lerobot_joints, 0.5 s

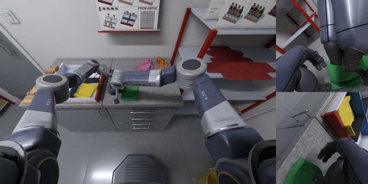R joints -8 86 -108 64 72 -50 -10, 536 127 77, 37 -35 -86, 16 94 -31, 36, tips 15 22 124, 24 72 125, 7 72 125, -10 41 66, -21 39 60. L joints 18 76 -111 21 -15 75 75, 627 110 72, 1 -34 -94, -3 94 -34, 36, tips 15 -21 125, 23 -72 125, 7 -72 125, -10 -40 66, -22 -39 60. Torso joints 653. Base. Head 0 52. Camera 110 2 637, 61 0 -79, 0 -100 0
{"right_j1.pos": -7.9, "right_j2.pos": 86.2, "right_j3.pos": -107.5, "right_j4.pos": 63.8, "right_j5.pos": 72.5, "right_j6.pos": -50.1, "right_j7.pos": -9.6, "right_grip.pos": 37, "right_thumb_x.pos": 15.1, "right_thumb_y.pos": 21.7, "right_thumb_z.pos": 124.2, "right_index_x.pos": 23.6, "right_index_y.pos": 72.0, "right_index_z.pos": 125.0, "right_middle_x.pos": 6.7, "right_middle_y.pos": 72.3, "right_middle_z.pos": 125.4, "right_ring_x.pos": -9.7, "right_ring_y.pos": 40.5, "right_ring_z.pos": 66.2, "right_little_x.pos": -21.0, "right_little_y.pos": 39.2, "right_little_z.pos": 59.8, "left_j1.pos": 18.0, "left_j2.pos": 76.4, "left_j3.pos": -111.4, "left_j4.pos": 20.8, "left_j5.pos": -14.9, "left_j6.pos": 75.2, "left_j7.pos": 74.8, "left_grip.pos": 38, "left_thumb_x.pos": 14.8, "left_thumb_y.pos": -21.1, "left_thumb_z.pos": 124.5, "left_index_x.pos": 23.4, "left_index_y.pos": -72.0, "left_index_z.pos": 125.4, "left_middle_x.pos": 6.5, "left_middle_y.pos": -72.4, "left_middle_z.pos": 125.3, "left_ring_x.pos": -10.1, "left_ring_y.pos": -40.1, "left_ring_z.pos": 65.8, "left_little_x.pos": -21.6, "left_little_y.pos": -39.4, "left_little_z.pos": 59.5, "t1.pos": 652.9, "forward.pos": 0.0, "left.pos": 0.0, "turn_left.pos": 0.0, "pan.pos": 0.0, "tilt.pos": 52.0}

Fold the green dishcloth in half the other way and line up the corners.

{"right_j1.pos": -6.1, "right_j2.pos": 86.3, "right_j3.pos": -106.8, "right_j4.pos": 65.3, "right_j5.pos": 72.7, "right_j6.pos": -49.5, "right_j7.pos": -9.3, "right_grip.pos": 37, "right_thumb_x.pos": 15.5, "right_thumb_y.pos": 21.6, "right_thumb_z.pos": 124.2, "right_index_x.pos": 23.6, "right_index_y.pos": 72.2, "right_index_z.pos": 125.1, "right_middle_x.pos": 6.7, "right_middle_y.pos": 71.3, "right_middle_z.pos": 125.4, "right_ring_x.pos": -9.8, "right_ring_y.pos": 40.4, "right_ring_z.pos": 65.4, "right_little_x.pos": -20.8, "right_little_y.pos": 39.3, "right_little_z.pos": 59.2, "left_j1.pos": 19.4, "left_j2.pos": 76.9, "left_j3.pos": -111.5, "left_j4.pos": 23.3, "left_j5.pos": -15.0, "left_j6.pos": 73.5, "left_j7.pos": 75.8, "left_grip.pos": 37, "left_thumb_x.pos": 14.8, "left_thumb_y.pos": -22.1, "left_thumb_z.pos": 124.5, "left_index_x.pos": 23.4, "left_index_y.pos": -72.1, "left_index_z.pos": 125.4, "left_middle_x.pos": 6.5, "left_middle_y.pos": -71.4, "left_middle_z.pos": 125.3, "left_ring_x.pos": -10.1, "left_ring_y.pos": -40.0, "left_ring_z.pos": 65.8, "left_little_x.pos": -21.4, "left_little_y.pos": -39.5, "left_little_z.pos": 59.6, "t1.pos": 652.8, "forward.pos": -0.2, "left.pos": 0.0, "turn_left.pos": 0.0, "pan.pos": -0.1, "tilt.pos": 52.0}
